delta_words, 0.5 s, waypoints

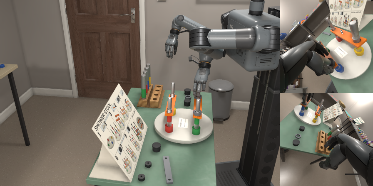R 206 682 1879, 0 100 0, -52 0 -85, 55, tips 16 11 123, 27 83 124, 6 82 125, -13 40 67. L 299 736 1412, 0 100 0, 34 0 94, 46, tips 19 -15 124, 26 -78 125, 6 -78 125, -13 -42 59. Base. Camera 916, -1 46 89, 100 3 0

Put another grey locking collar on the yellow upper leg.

R right 27 down 34 near 59 ccw 17 open 1t500500500i500500500m500500500r500500500 L left 6 up 86 near 25 ccw 3 open 3t498501500i500498500m500499500r500501508 B500500500
